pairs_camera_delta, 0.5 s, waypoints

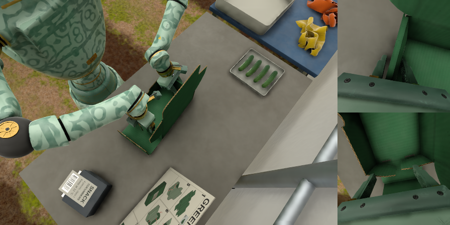R -107 38 763, -2 35 94, 81 56 -19, 92. L 46 -108 888, 43 49 76, -53 82 -23, 35. Base. Camera 813, 1 -36 -93

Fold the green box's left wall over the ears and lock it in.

R: position x=+1 y=+6 z=+10 rotation rx=-1.0 ry=+0.2 rz=-0.1 grip=-1 | L: position x=+7 y=+2 z=+0 rotation rx=-4.1 ry=-1.2 rz=+4.2 grip=-2 | base forward=+0 left=+0 turn_left=+0.0
